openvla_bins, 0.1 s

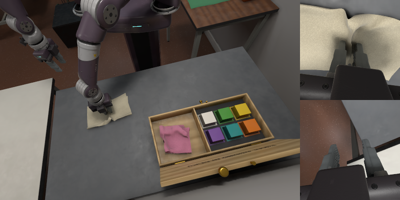R -442 -171 735, 10 46 88, -8 89 -46, 44. L -217 56 770, 10 46 88, -95 32 -6, 17. Base. Camera 1475, -10 -46 -88

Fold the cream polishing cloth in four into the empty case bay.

128 128 128 128 128 128 120 128 128 128 128 129 128 23 128 128 128
